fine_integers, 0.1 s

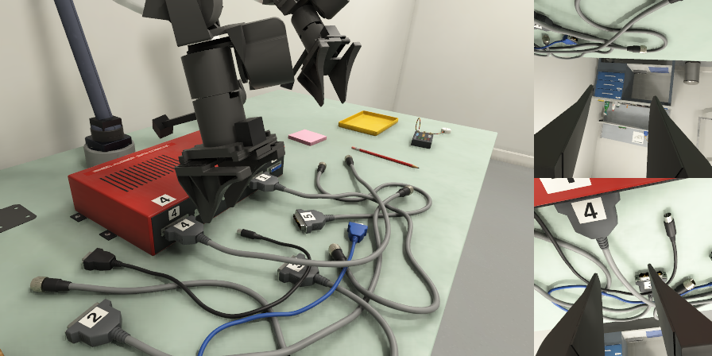R 388 -94 82, 29 1 -96, -3 100 0, 47. L 363 295 155, 71 -32 -63, 42 91 2, 57. Camera 666 -405 334, -49 75 -44, 82 56 5
38756,-9439,8173,-441,28434,21,4721,36300,29549,15452,4939,22010,-2145,5662

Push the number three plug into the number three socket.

41562,-8284,7128,-399,28353,-159,4721,36299,29549,15450,4938,22007,-2129,5609
